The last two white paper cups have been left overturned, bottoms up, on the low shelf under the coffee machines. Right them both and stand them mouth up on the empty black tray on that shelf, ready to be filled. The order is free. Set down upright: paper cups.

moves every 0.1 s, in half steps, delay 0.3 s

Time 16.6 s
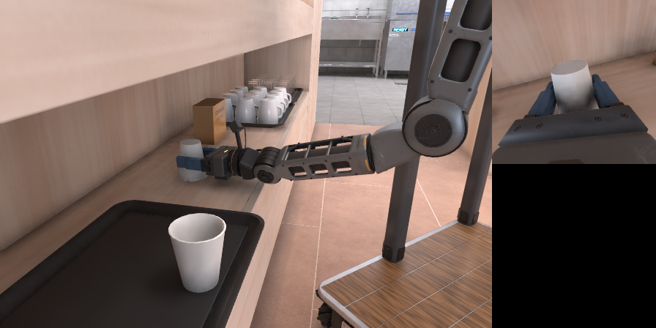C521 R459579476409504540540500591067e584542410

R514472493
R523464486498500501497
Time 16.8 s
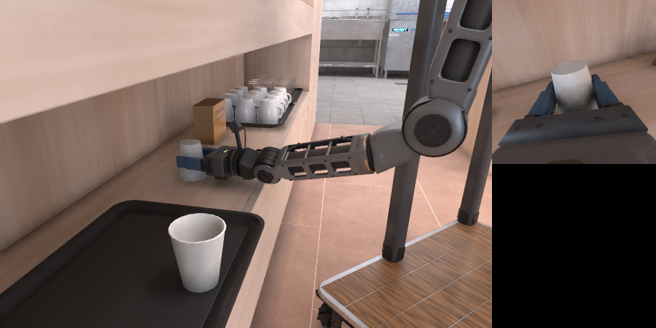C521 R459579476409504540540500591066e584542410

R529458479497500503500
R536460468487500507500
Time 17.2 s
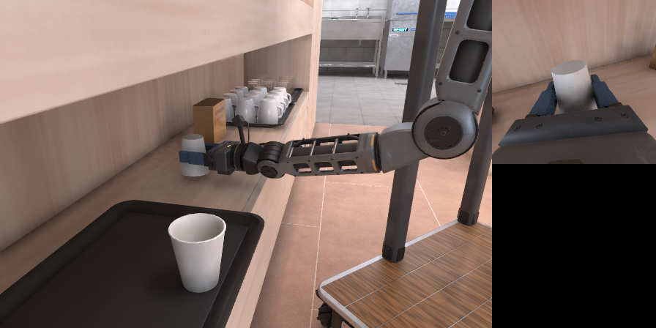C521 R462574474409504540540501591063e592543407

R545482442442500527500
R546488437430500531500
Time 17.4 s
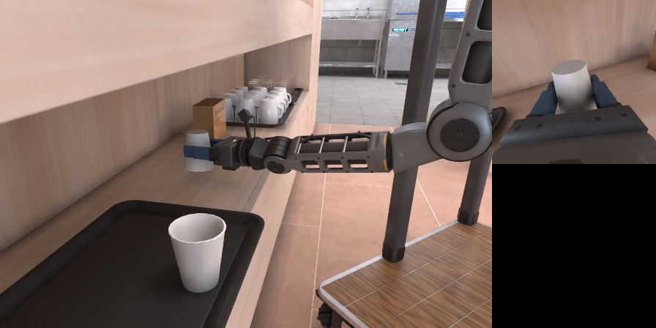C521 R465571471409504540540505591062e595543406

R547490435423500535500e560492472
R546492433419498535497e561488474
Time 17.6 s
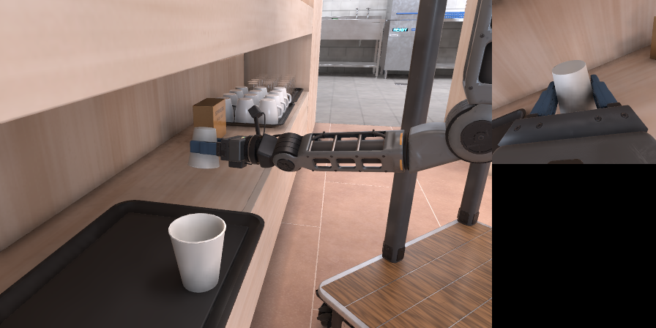C521 R470568466408503539538522590062e602543404

R544492432419498535500e556486472
R542492432419498535500
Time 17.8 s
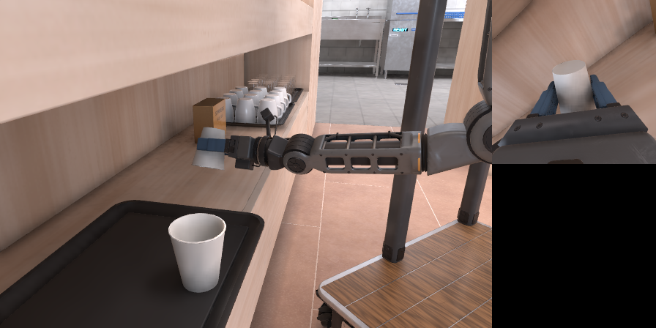C521 R475567459408503538535549580061e609542400

R539494429418498533500
R534496427420498530500
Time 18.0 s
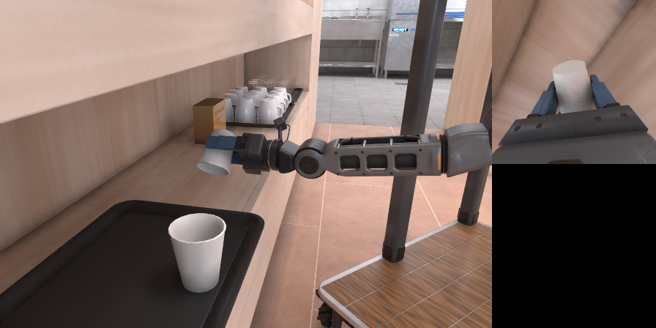C521 R480566451407502537526575561060e615541397

R527496425420498530497
R520500423420496530500
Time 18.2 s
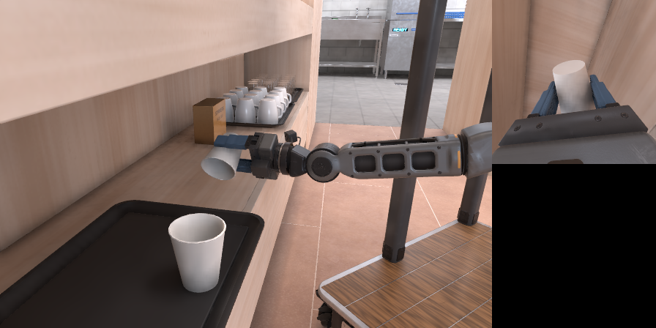C521 R486566442406501535511596527059e624538393

R513502421418496531500
R502504421419496529500
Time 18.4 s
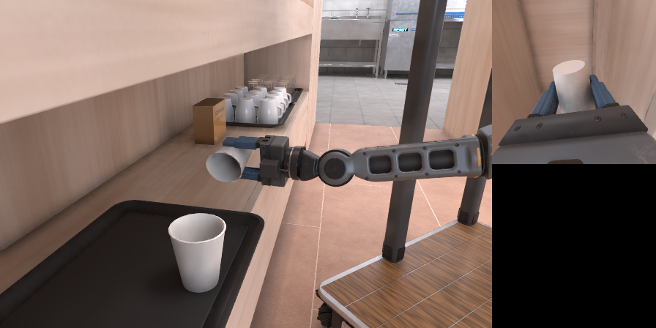C521 R488565435406501534503600505059e626537391

R493506420418494527500
R486506424418494527500
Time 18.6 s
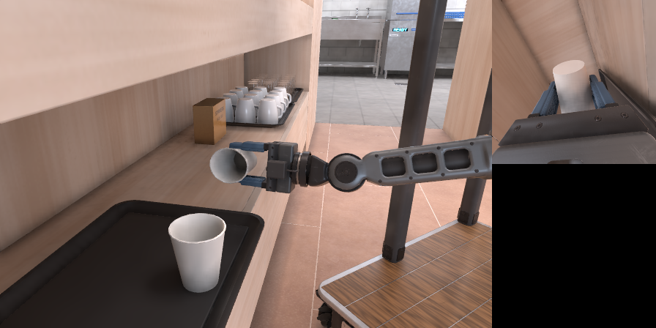C521 R491566425405500532489593466058e631536389

R482508426418494525500e486508520
R482508432423496523500e482510521
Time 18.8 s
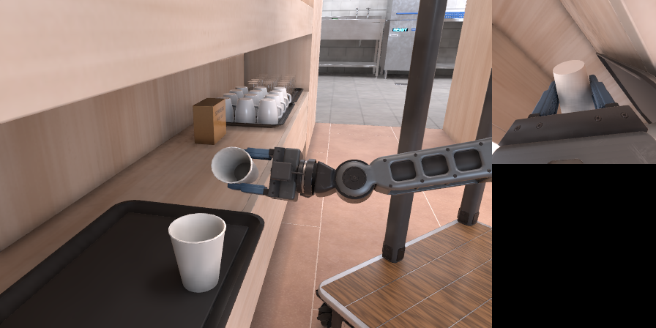C521 R491566418405500531482582445057e631535389

R483506440433496519500
R488504453448496514500
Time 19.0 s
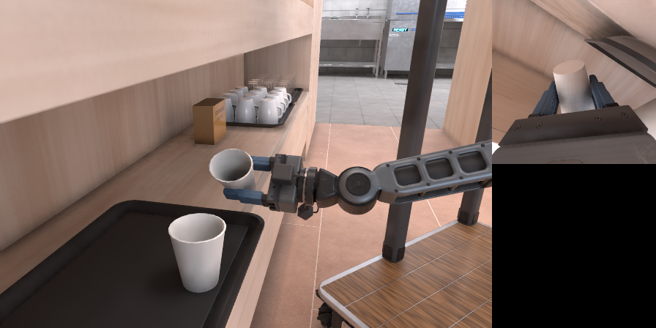C521 R489567410404500529476559423057e630536390

R490502465461496510500
R496500482479498505500
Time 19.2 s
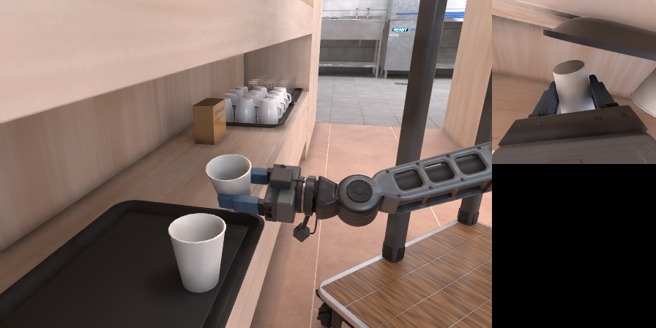C521 R487569402404500527474531409057e628537392

hold
R500496500
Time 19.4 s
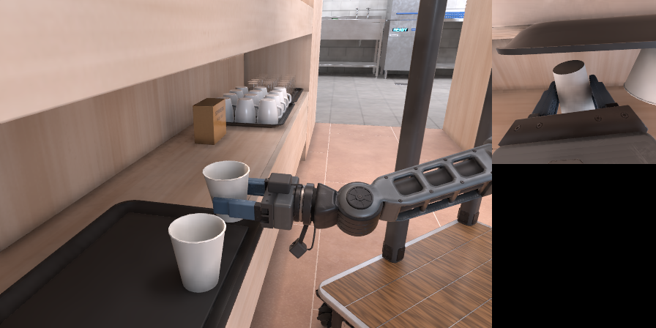C521 R486569397403500526474510404057e626538394

hold
R501498502
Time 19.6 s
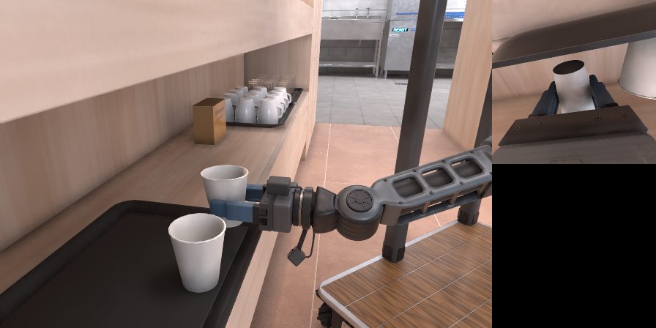C521 R485570394403500525475499403057e625538394

R499510503
R495522504
R495528504
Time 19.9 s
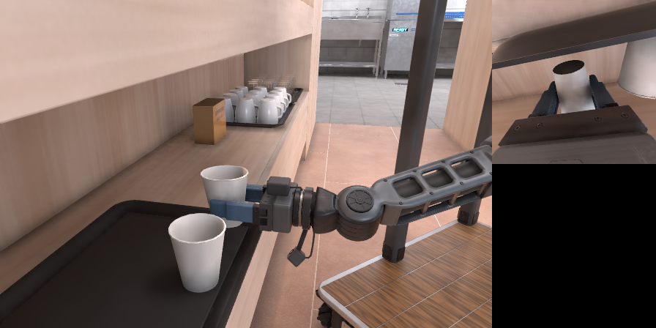C521 R485570394403500525475500403057e625538394

R496528501
R498524501
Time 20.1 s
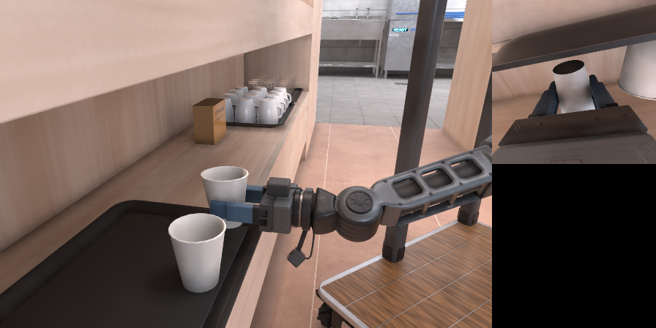C521 R485572394403500525475500403057e624539395

R499518503
R501510502
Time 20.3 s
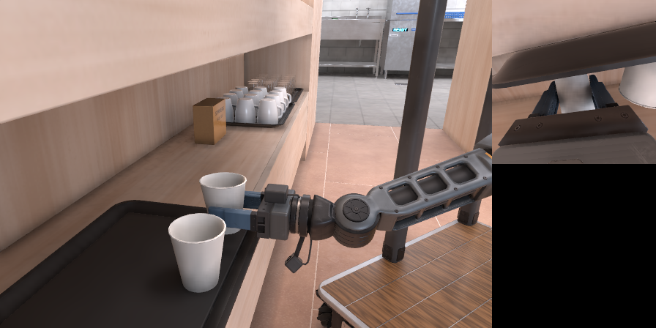C521 R484574395403500525475500403057e623539396

hold
hold
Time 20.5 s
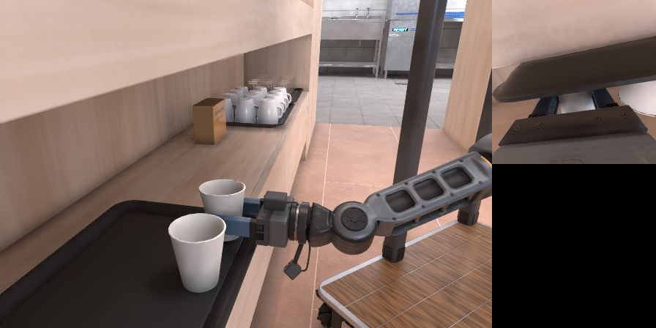C521 R484577394403500525475500403057e621540397

hold
R502496499500500500536
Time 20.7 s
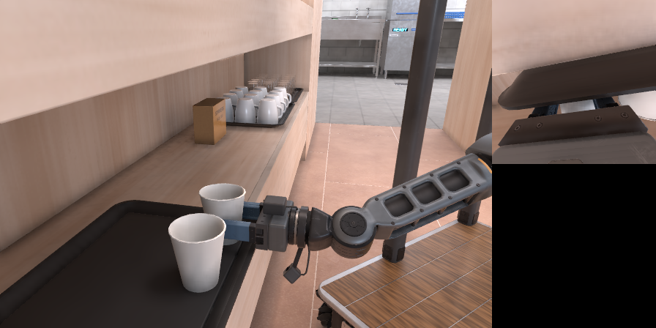C521 R484579395403500525475500403057e620540397

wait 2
R501498502
hold
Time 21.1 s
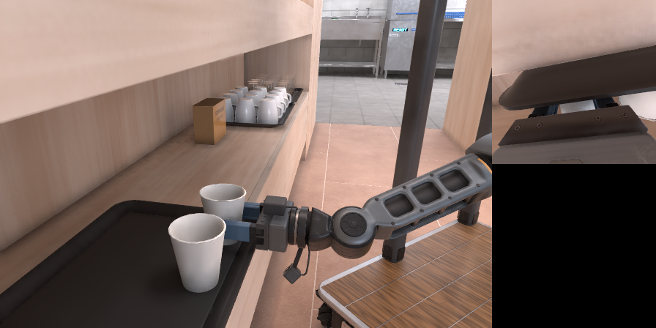C521 R484579394403500525475500403057e620540397

hold
hold
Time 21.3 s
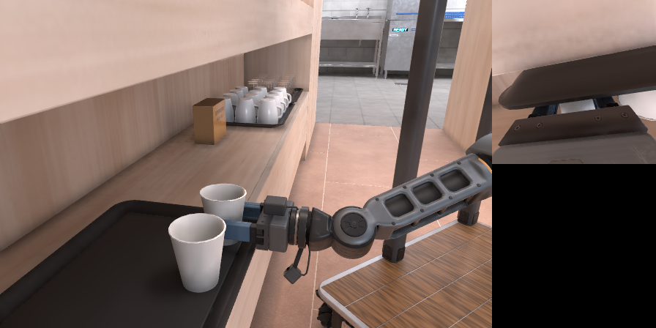C521 R484579394403500525475500403066e620540397

hold
hold
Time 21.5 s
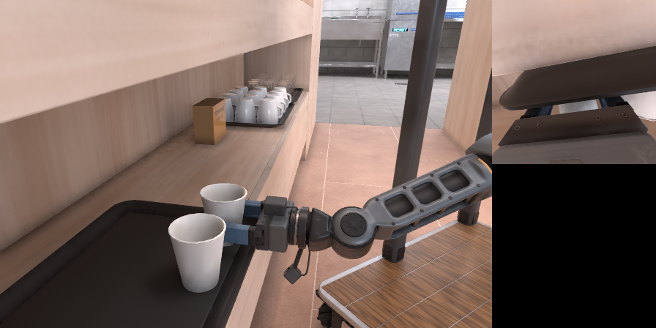C521 R484579395403500525475500403084e620540397

hold
R510494499
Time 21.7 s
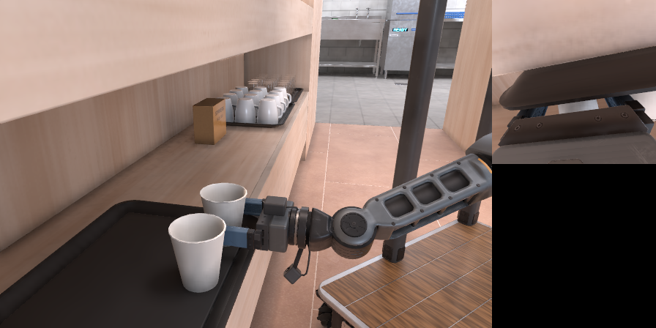C521 R484579395403500525475500403093e620540397

R528492494
R550492487
R570488482
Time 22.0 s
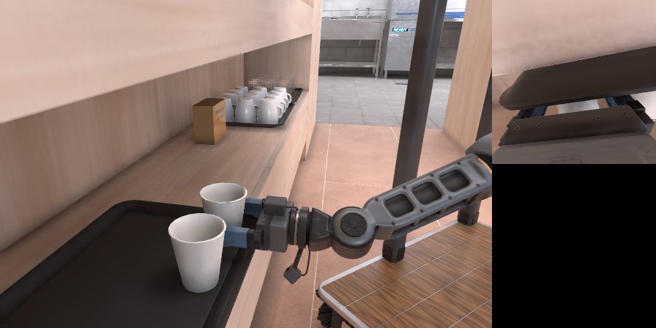C521 R484579395403500525475500403093e621540397

R584478479
R588464478
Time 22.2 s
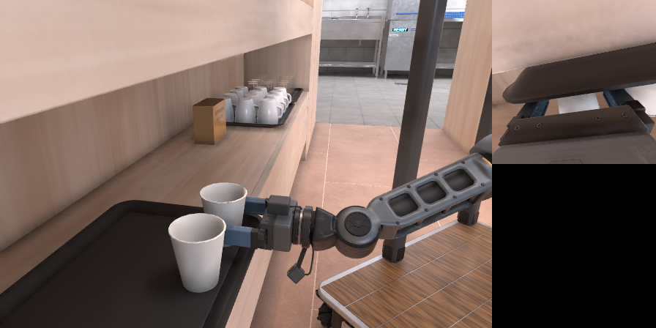C521 R487579394403500525475500403093e623539397

R588454478
R582448480
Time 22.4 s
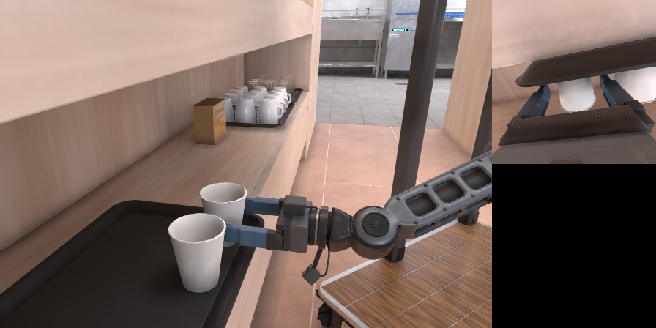C521 R496577391403500525475500403093e634535396

R570452482
R550462487
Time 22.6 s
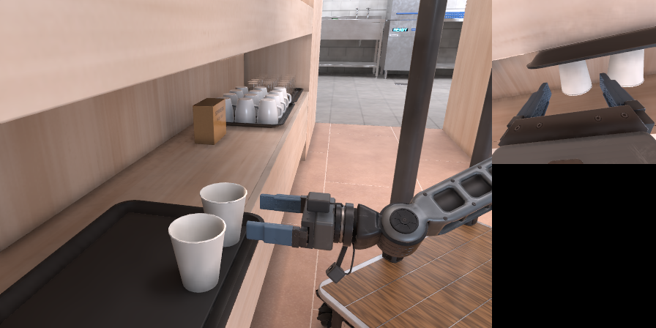C521 R506573389403500525475500403093e643531395

R532476493
R512488498
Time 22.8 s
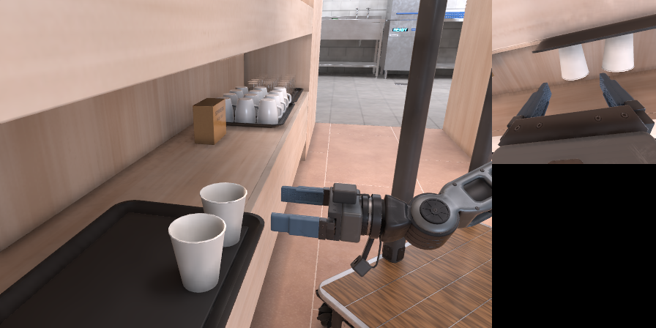C521 R513569387403500525475500403093e647529395

hold
hold
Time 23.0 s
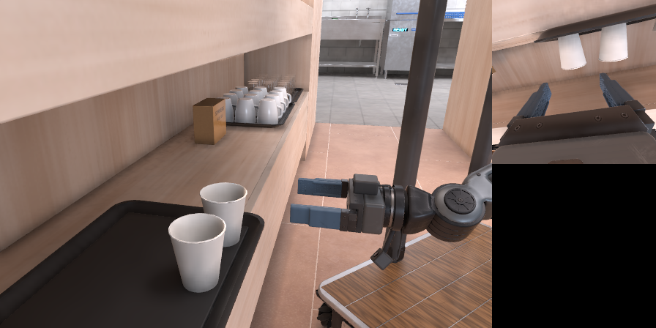C521 R519564385403500525475500403093e654524395

R501498502
hold
